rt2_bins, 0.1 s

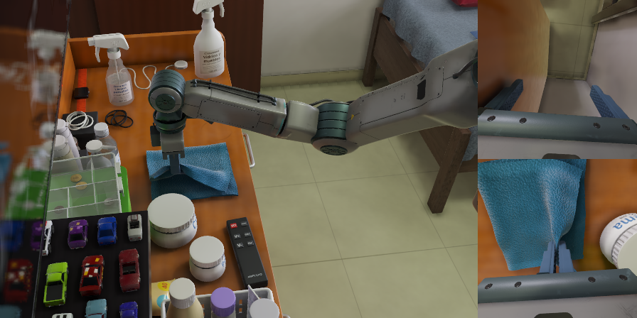R 594 -534 849, 0 1 -100, -1 100 1, 4. L 600 239 817, 0 0 -100, 0 100 0, 110. Camera 577 367 1697, -10 -73 -68, -99 14 1

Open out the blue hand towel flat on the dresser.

0 128 124 134 128 128 128 255 128 128 128 128 128 128 0
